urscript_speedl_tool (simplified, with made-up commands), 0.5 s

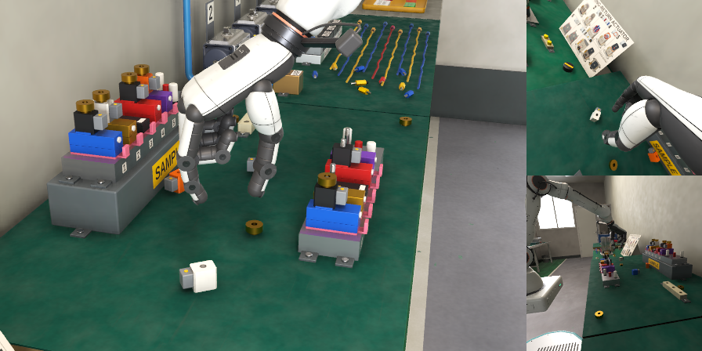R -39 383 804, 1 100 1, -96 1 -26, 32, tips 21 29 177, 21 104 179, 9 62 105, -14 57 94, -31 56 85. Base. Camera 517, 1 41 91, 100 -2 0

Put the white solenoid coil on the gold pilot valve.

speedl(in_tool([0.033, 0.079, 0.092, 0.00, -0.01, -0.17]), a=5)
rq_move(192)
set_thumb([0.000, 0.000, 0.000])
set_index([0.000, 0.000, 0.000])
set_middle([0.000, 0.000, 0.000])
set_ring([0.000, 0.000, 0.000])
set_little([0.000, 0.000, 0.000])
set_base([0.000, 0.000, 0.000])
